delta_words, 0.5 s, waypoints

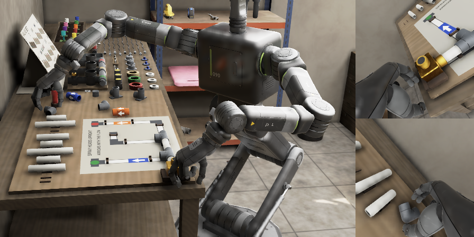R -464 660 1697, 1 100 0, -90 0 -43, 55, tips 15 11 124, 23 82 125, 6 82 126, -10 40 66, -22 39 59. L 48 685 1197, 0 100 0, 99 0 16, 44, tips 15 -17 124, 24 -76 125, 7 -76 125, -10 -40 66, -21 -39 60. Base. Camera 1571, 1 38 92, 100 -2 0

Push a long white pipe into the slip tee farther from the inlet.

R down 19 away 1 tipaway 0 close 31t500518498i500488499m500488498r499500500l501500500 L tipaway 0 open 1t500499500r500500500l501501500 B500500500
